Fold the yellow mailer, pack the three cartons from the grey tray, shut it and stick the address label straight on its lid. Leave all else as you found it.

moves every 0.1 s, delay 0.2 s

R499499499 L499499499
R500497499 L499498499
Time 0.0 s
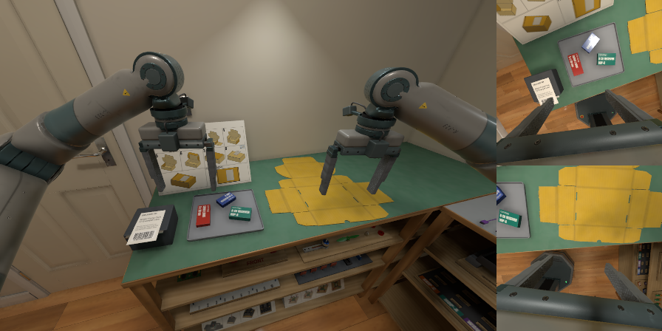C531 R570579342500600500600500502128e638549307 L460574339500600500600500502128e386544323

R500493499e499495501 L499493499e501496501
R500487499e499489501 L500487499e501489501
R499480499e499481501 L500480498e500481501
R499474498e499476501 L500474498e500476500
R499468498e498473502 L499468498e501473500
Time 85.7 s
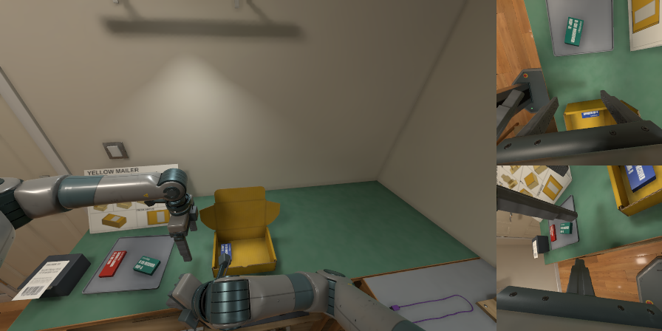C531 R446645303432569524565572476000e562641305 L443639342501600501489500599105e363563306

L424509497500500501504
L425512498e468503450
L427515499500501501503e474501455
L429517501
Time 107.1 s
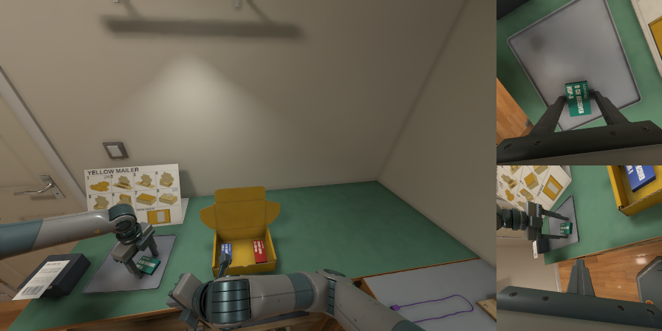C531 R446645303432569524565572476000e563641305 L402671340500600500524500597062e348573283

hold
L501496499
L501486499
L501474499500500500490
L501466499
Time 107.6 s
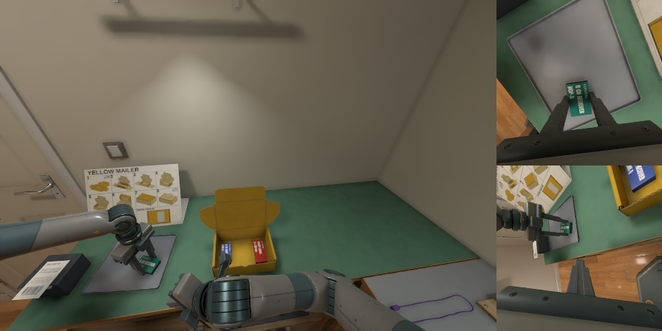C531 R446645303432569524565572476000e563641305 L402671340500600500524500597050e348573283

L501465499
L501474499
L501486499
hold
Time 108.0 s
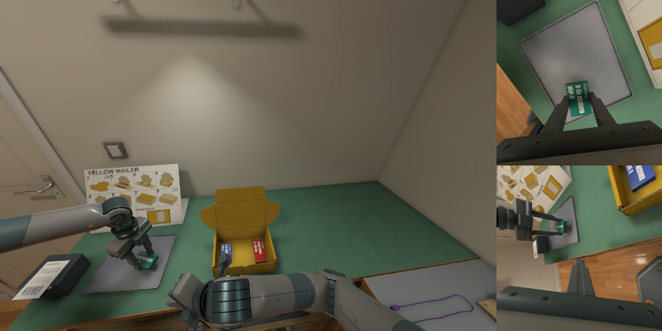C531 R446645303432569524565572476000e563641305 L402661340500600500524500597050e346569281

hold
hold
hold
hold
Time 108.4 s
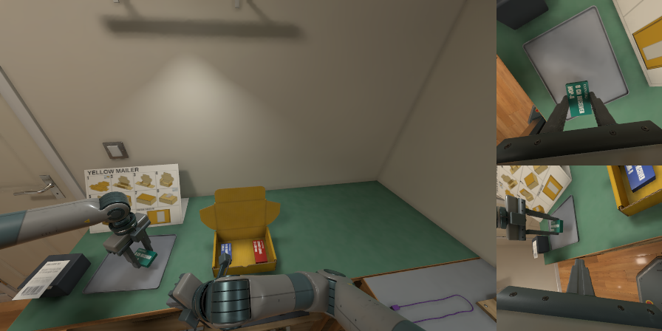C531 R446645303432569524565572476000e563641305 L402659340500600500524500597050e346569281

hold
L527494503500510500500
L553488508500520500500
L574484511500528500500e535499555
L579482512500530500500e539496557
L578483511500530500500e543494556
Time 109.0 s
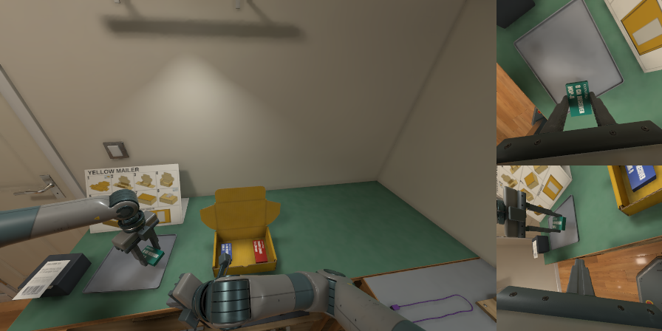C531 R447645303432569524565572476000e563641305 L416656343500600500541500591050e352569291

L578483511500530500500e549495556
L578484510500530500500e553495554
L579485511500531499500
L580487512500530499500
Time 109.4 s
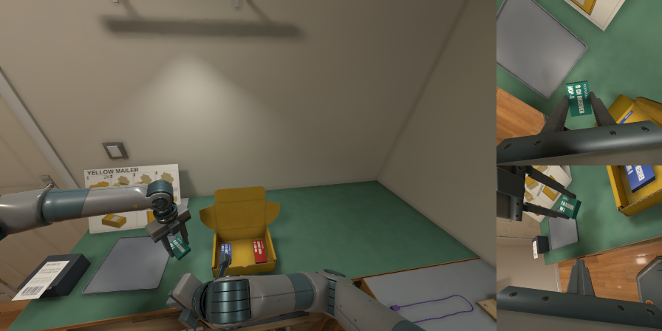C531 R446645303432569524565572476000e562641305 L442651347500600500570501571050e368567310

L580490512500530499500
L579495511501529500500
L578500511501528500500
L574506509501526500500e568506530
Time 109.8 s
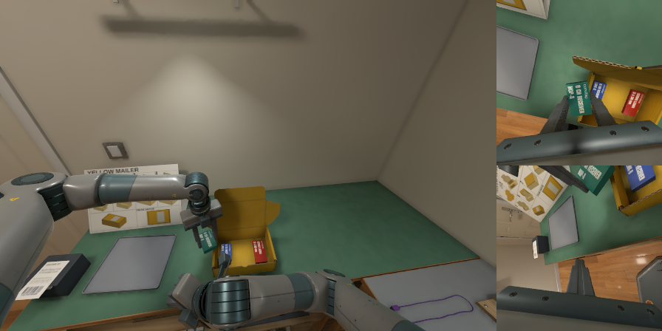C531 R446645303432569524565572476000e562641305 L468648351500600499591500542050e389567325

L566510508501522499500e561507523
L549510505501516499500
L531507503501510499500
L514503501
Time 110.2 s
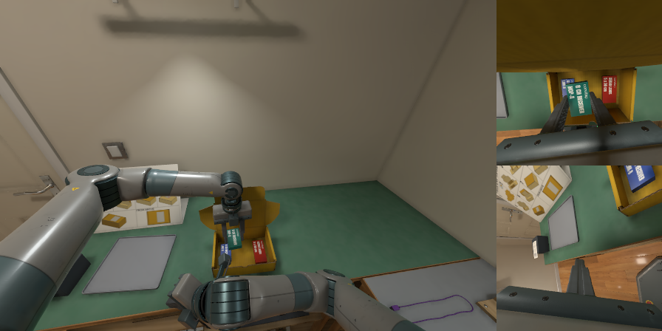C531 R446645302432569524565572476000e562641305 L491651354500600500599500516050e410568334

L504500500500502500500
L501499499500501500500
L500499499
hold
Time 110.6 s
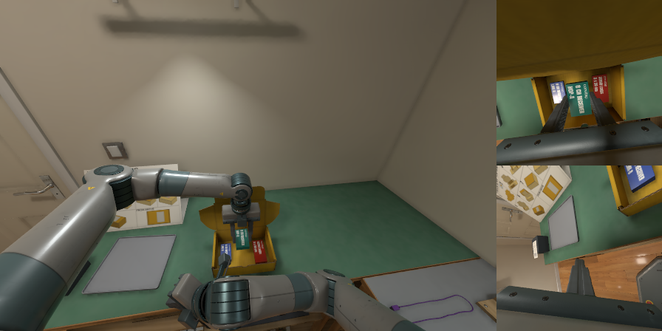C531 R446645302432569524565572476000e562641305 L495652355500600500599500511050e414569335

hold
hold
hold
L499499499
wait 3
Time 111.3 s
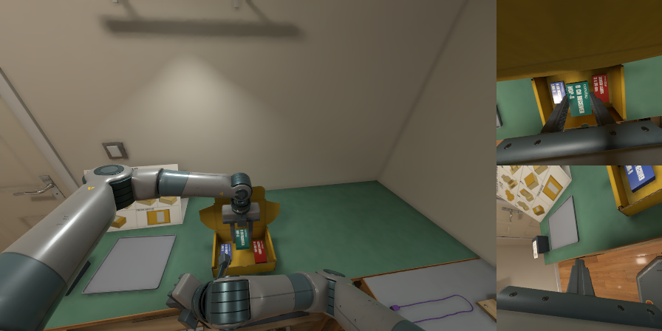C531 R446645302432569524565572476000e562641305 L494652355500600500599500511050e413569335

L501516499
L501533499500499500500
L501547499
L501547499
L501539499
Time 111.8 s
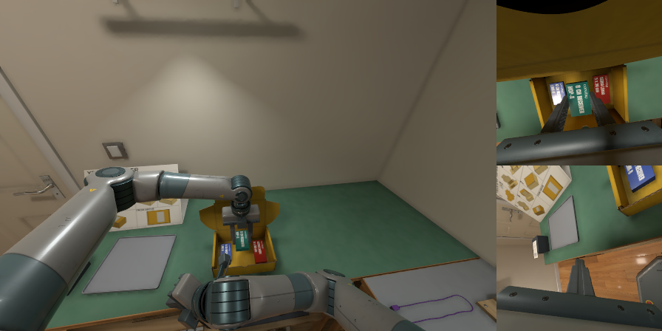C531 R446645303432569524565572476000e562641305 L494658355500600499599500512050e414575335

L500528499
L501515499
hold
hold
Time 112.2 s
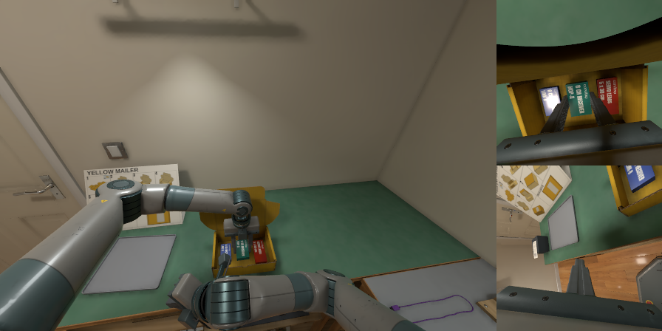C531 R446645302432569524565572476000e562641305 L494671355500600500599500512050e415581334

hold
hold
L500500498500500500514
L500500498500500500511
hold
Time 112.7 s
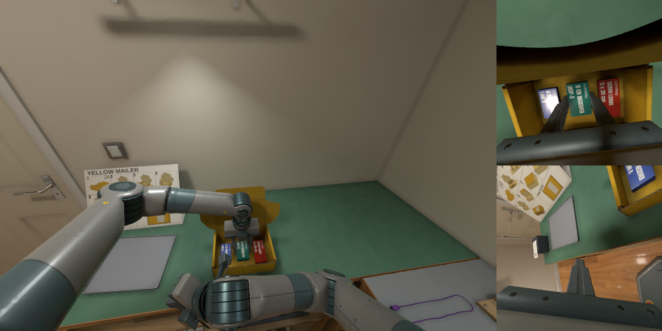C531 R446645303432569524565572476000e562641305 L494672355500600500599500512050e416582334

hold
L500498499
L501497499
L501487499
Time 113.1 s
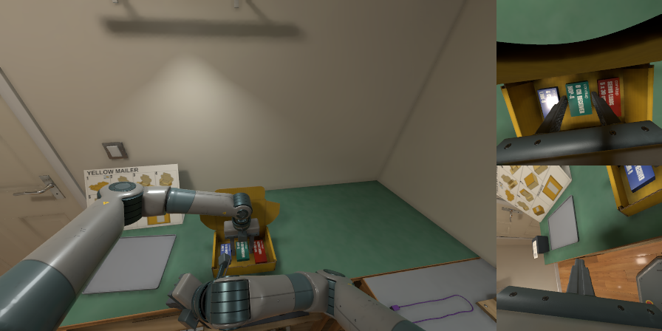C531 R446645303432569524565572476000e562641305 L494672355500600500599500512061e416582334

L501470499
L500455500
L500447499
L500448499
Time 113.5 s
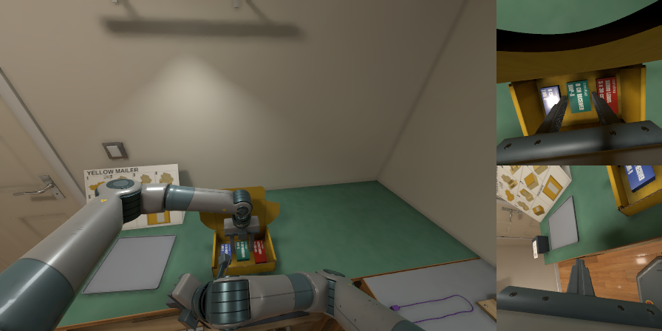C531 R446645302432569524565572476000e562641305 L495664355500600500599500512061e415577334

L500451499500500500500
L501461500
L500477499
L501490499
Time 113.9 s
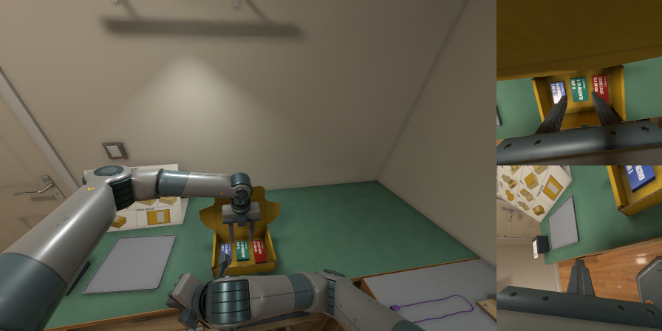C531 R446645302432569524565572476000e562641305 L494648355500600501599500512061e413568335

hold
hold
hold
hold
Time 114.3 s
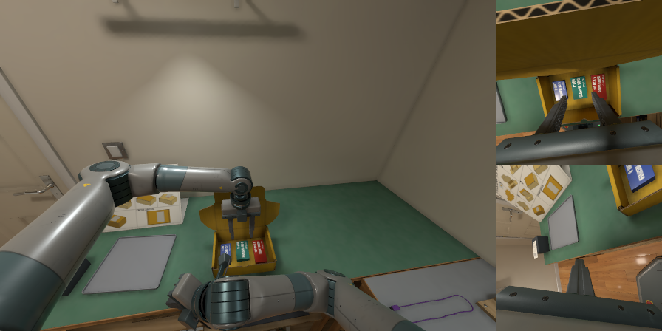C531 R446645302432569524565572476000e562641305 L495646355500600500599500512061e413566335

B494506503
B484516508
B472526513
B463534516
B458539519
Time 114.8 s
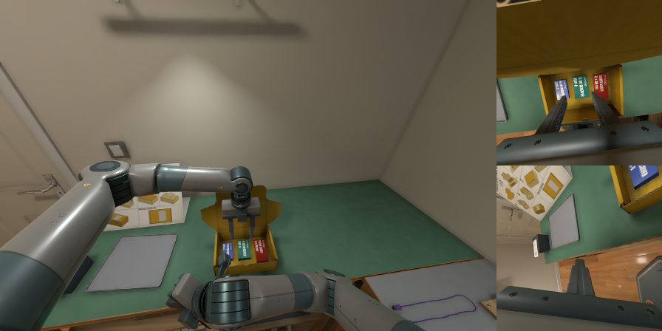C531 R445645301432569524565573476000e557641301 L494646354499600500599501512061e409566331

B457541520
B460537519
B467531515
R503499502500500500500 B477521511
